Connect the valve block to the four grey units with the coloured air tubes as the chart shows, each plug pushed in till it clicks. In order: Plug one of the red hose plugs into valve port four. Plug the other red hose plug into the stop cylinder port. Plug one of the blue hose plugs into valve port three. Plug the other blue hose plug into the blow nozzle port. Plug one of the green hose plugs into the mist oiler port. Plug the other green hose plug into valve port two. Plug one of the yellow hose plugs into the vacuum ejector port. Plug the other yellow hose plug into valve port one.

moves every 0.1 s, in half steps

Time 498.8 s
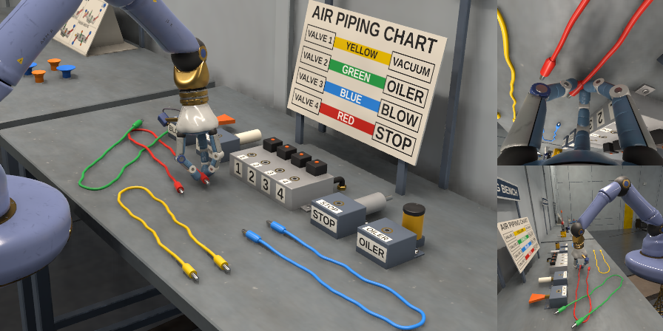C523 R476669637512597481589498545008t500487646i509509644m498510642e426558601

R501458498
R500484500t500525484i476482480m517482482
Rt500525485i476483481m516482483
Ri477483482m515483484
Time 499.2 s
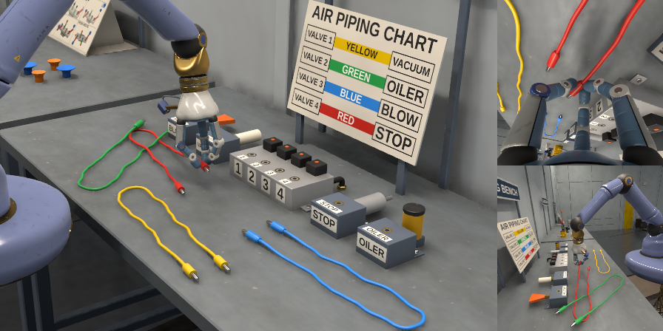C523 R476664637512597481589498545008t500486646i509509644m498510642e424556600

hold
R501498498501502498500
R504486495509510489500
R509472493517518481500
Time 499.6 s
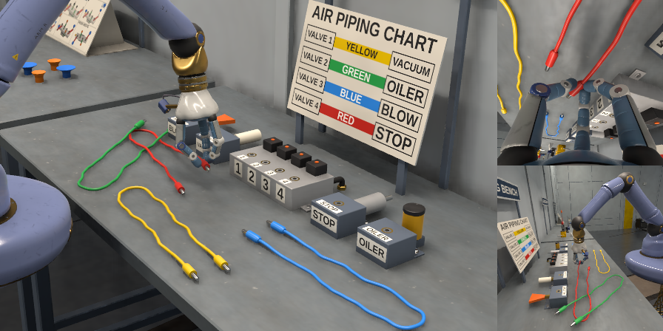C523 R477662637516597484591491540008t500486646i509509644m498510642e422555599

R512462492521522476500
R512464492524522475500
R516466489524522475500
R519468486525522478500
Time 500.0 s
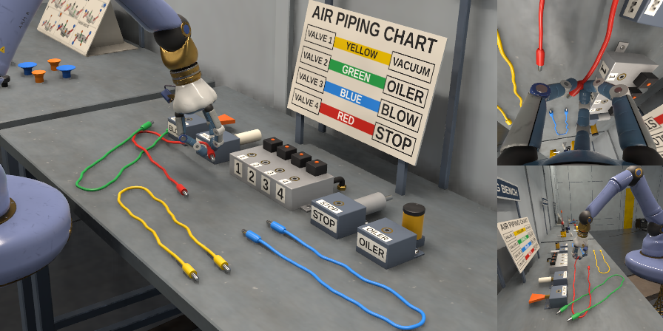C523 R480654635531595497593470522008t500486646i509509644m498510642e414547594

R522474484526520481500
R525478482526520481500
R528480481528520481500
R528482481529520482500
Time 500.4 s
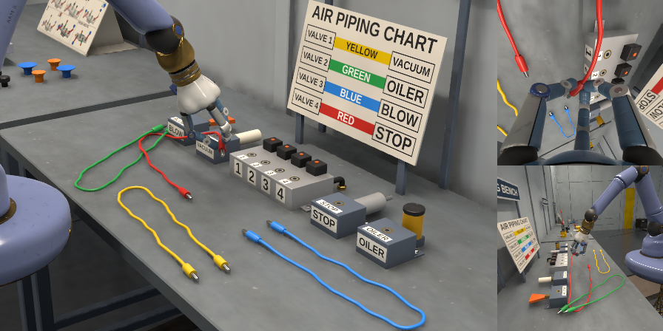C523 R486650632544589509590455501008t500486646i509509644m498510642e408543589

R528486480529520482500
R528488480529520482500
R530490480531518483500t500526484i476482480m517481482
R531492479533516484500t500524485i477483482m515482484
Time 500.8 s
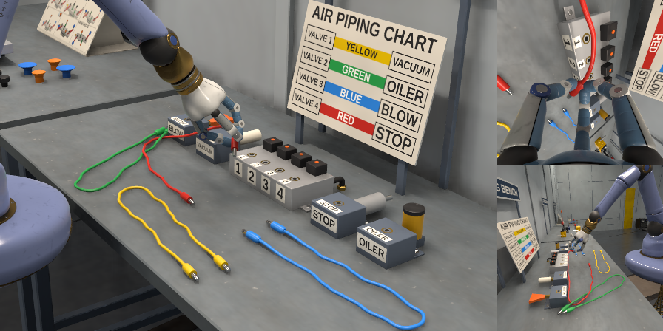C523 R493647628557579522582447478008t500486646i510509644m499510642e405541589

R533492479532516486500t500527483i474482478m518480481
R533490479534516486500t500530480i471480474m521479477
R534490478534516486500t500525485i476483481m516482483e509508515
R533492475536514487500t500527483i474482478m518480481e517510512
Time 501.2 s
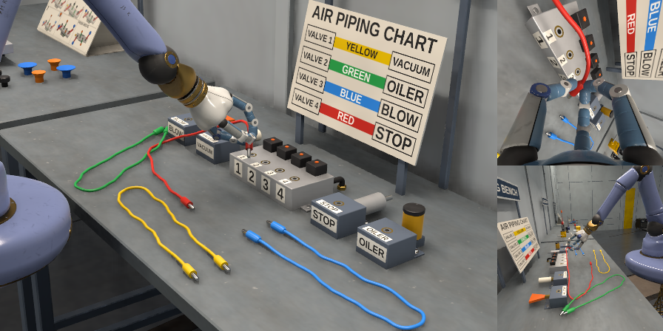C523 R500645624567567533573449456008t500486646i510509644m499510642e405542592

R531494479535512489500i475482479m517481481
R533494479537512490500i474482478m518480481
R533494479537510490500t500526484i476483480m517481482
R533494479539510491500t500529482i472481476m520480479
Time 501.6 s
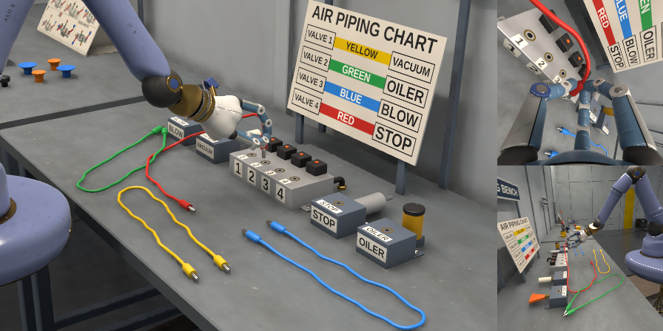C523 R507643620574552543566458438008t500486646i510509644m499510642e411545592

R533498479538508493500t500531479i469479472m522478475
R535500480538506493500t500533477i468478469m524477472
R535504485540506493500
R534510486540504493500
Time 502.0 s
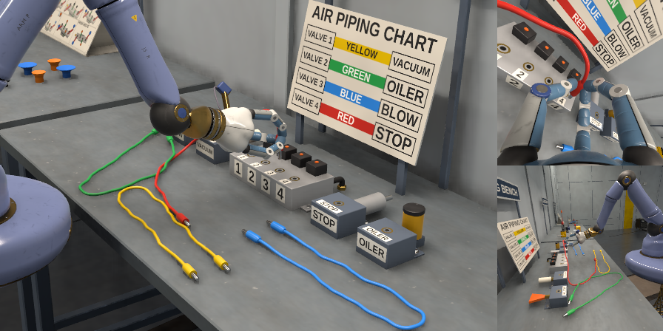C523 R514643617578535552561475425008t500487646i510508644m500510642e422551590

R529520493540502493500t500530480i470480473m521478476
R524530500537502494500t500531479i469479472m522478475e565560506
R522534505523502497500t500532477i468479470m523477473
R516536509
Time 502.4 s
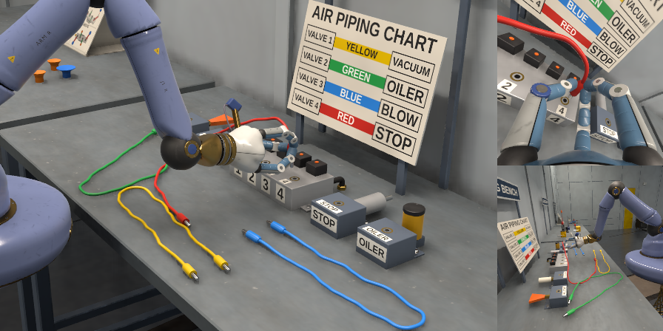C523 R520649617580521557560490420008t500487646i510508644m500510642e435562591

R508524506t500528482i472481477m518479480
Rt500524486i477484482m514482485
hold
hold
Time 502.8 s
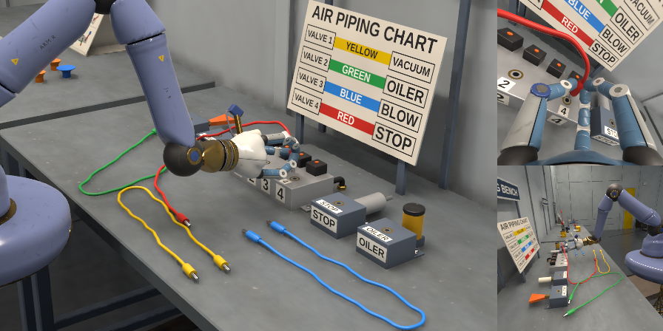C523 R520651618580521557559490420008t500487646i510508644m499510642e437565592

hold
R503508497510502502500
R507518494518504503500
R507518494514502502500
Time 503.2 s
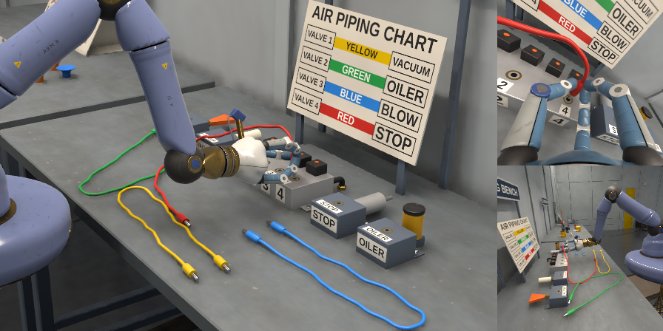C523 R521653617580518557558497419008t500486646i510508644m499510642e439567591

R505510498
R504508500
R504510502
R502510501
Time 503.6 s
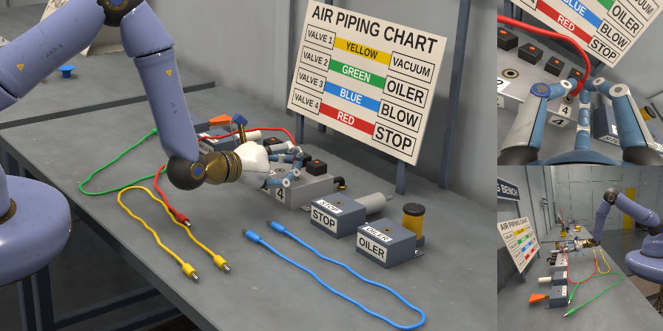C523 R522655617580517557558497419008t500486646i510508644m500510642e441570591

R498512499t500526484i475483480m516481483
Rt500529481i471481476m518479479
Rt500532478i468480471m521478475
Rt500533477i467479469m522477473
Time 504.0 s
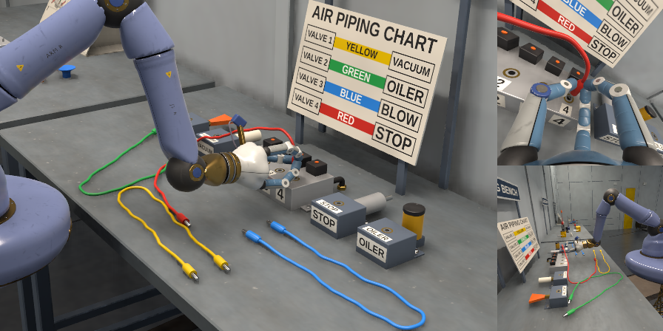C523 R522655617580516557559497419008t500487646i511508644m501510641e442570591

hold
hold
R500502500
R500494500498500504500
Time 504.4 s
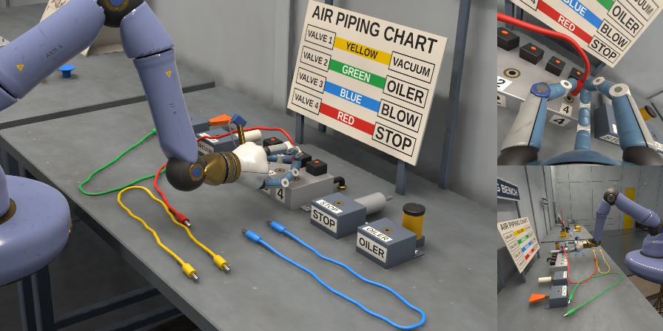C523 R522655617580517557559498419008t500487646i511508644m501510641e442570591

R499490502499502513500
R499488502501502518500t500531479i469481473m520478477
R499490502501502513500t500526484i474484480m514481484
Rt500525486i475485482m512482486
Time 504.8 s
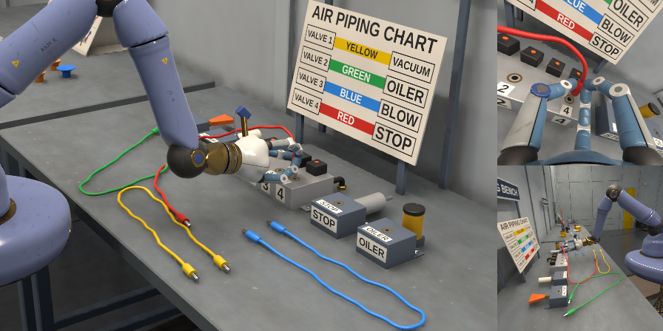C523 R522653617579524556557503418008t500487646i511507644m501510641e438565589

hold
Rt500525485
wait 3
R501500503
hold
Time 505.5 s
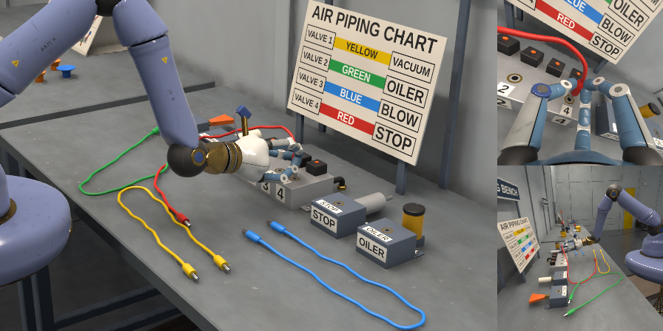C523 R522653617579524556557503418009t500486647i511508644m501510641e438565589

hold
hold
R496500494509502500500
R495500491516502498500
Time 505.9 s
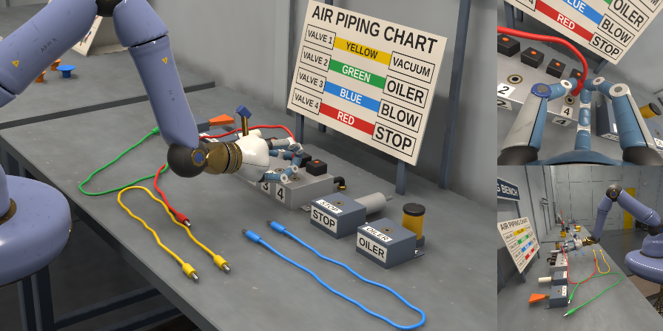C523 R521653617579523557557505418009t500486647i511508644m501510641e439565589

R498504495513502499500
R503508499e508512506
R504508502
R502510501
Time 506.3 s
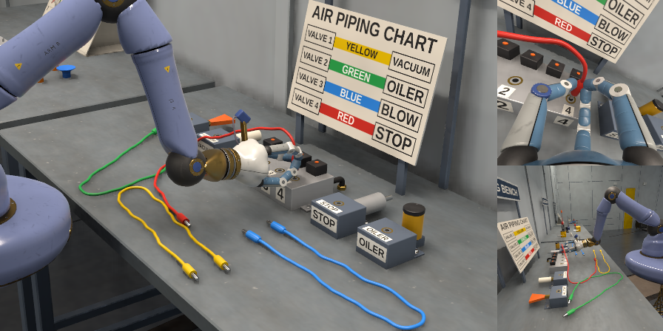C523 R522655617580519557556509418009t500486647i511508644m501510641e441568589

R501510498
R498508499
R500506500
hold
